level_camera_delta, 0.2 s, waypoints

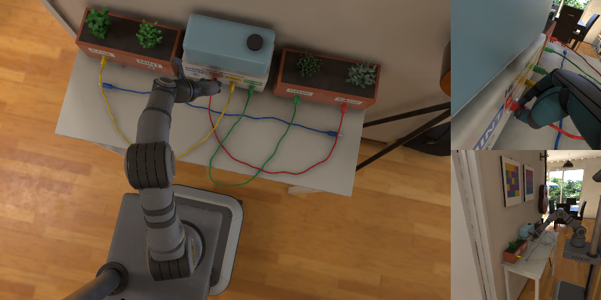R -19 1085 364, 11 86 50, 98 0 -21, 1, tips 11 30 103, 13 50 105, 6 38 53. Base. Camera 1138, 2 99 14, 100 -2 0

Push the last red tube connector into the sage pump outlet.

R497499499499499501499t499499500i500500500m500500500 B500500500
